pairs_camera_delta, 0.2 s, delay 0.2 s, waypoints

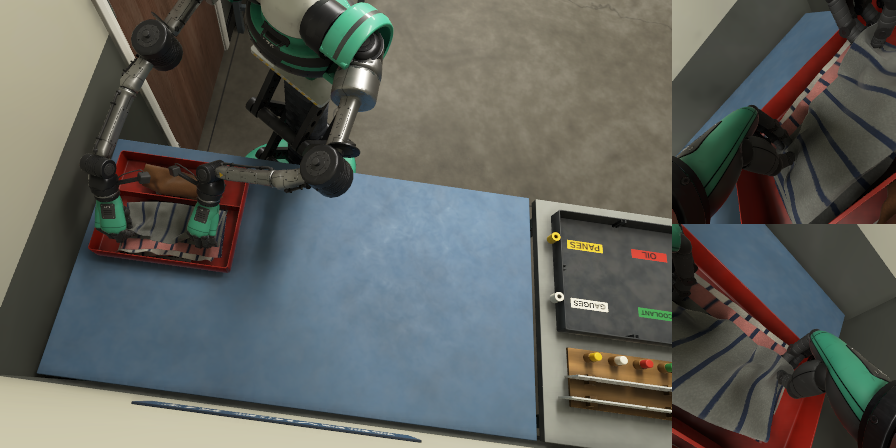R -569 12 1253, -7 26 96, 2 97 -26, 0, tips 14 45 121, 22 54 125, 4 56 124, -12 51 122, -28 53 109. L -375 31 1281, -8 40 91, 31 -86 40, 9, tips 15 -35 125, 21 -58 126, 4 -59 126, -13 -59 122, -28 -61 110. Base. Camera 2083, 7 -36 -93

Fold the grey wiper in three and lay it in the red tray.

R: position x=+0 y=+0 z=-1 thumb thumb_x=+3 thumb_y=+11 thumb_z=-5 index index_x=-1 index_y=-9 index_z=-4 middle middle_x=+0 middle_y=-2 middle_z=-1 ring ring_x=+0 ring_y=+1 ring_z=+0 little little_x=+0 little_y=+1 little_z=+0 | L: position x=+2 y=-1 z=-7 rotation rx=-2.9 ry=-1.2 rz=+0.3 grip=-9 thumb thumb_x=+0 thumb_y=-9 thumb_z=+0 index index_x=+0 index_y=+10 index_z=-1 middle middle_x=+0 middle_y=+9 middle_z=+0 ring ring_x=+0 ring_y=+10 ring_z=+0 little little_x=+1 little_y=+10 little_z=+0 | base forward=+0 left=+0 turn_left=+0.0
